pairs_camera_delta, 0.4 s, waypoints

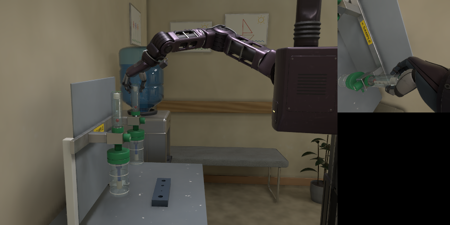R -125 -84 1075, -7 84 54, -98 4 -18, 26, tips 11 20 104, 18 59 105, 3 58 105, -10 53 102, -24 55 92. Base. Camera 519, 0 -99 -16

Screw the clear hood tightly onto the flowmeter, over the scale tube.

position x=-2 y=+1 z=+1 rotation rx=+0.2 ry=+43.3 rz=+7.3 grip=-14 thumb thumb_x=+3 thumb_y=+15 thumb_z=-4 index index_x=+0 index_y=-10 index_z=-2 middle middle_x=+0 middle_y=-5 middle_z=-2 ring ring_x=+0 ring_y=+1 ring_z=+0 little little_x=+0 little_y=+0 little_z=+0 | base forward=+0 left=+0 turn_left=-0.1
